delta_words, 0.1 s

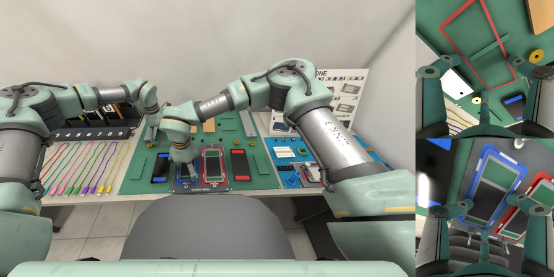R -79 481 285, 1 100 4, 100 -1 -5, 79, tips 0 -32 147, 45 26 146, -51 29 146. L -216 500 469, 7 100 0, 100 -7 2, 94, tips 0 55 146, 48 -27 147, -47 -28 146. Base. Head 0 48. Camera 517, 0 75 67, 100 0 0

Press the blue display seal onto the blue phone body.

R left 1 down 1 away 1 tipright 2 close 1t500499500m502499500 L down 1 tipaway 0 open 1t500500500i501500500m500500501 B500500500
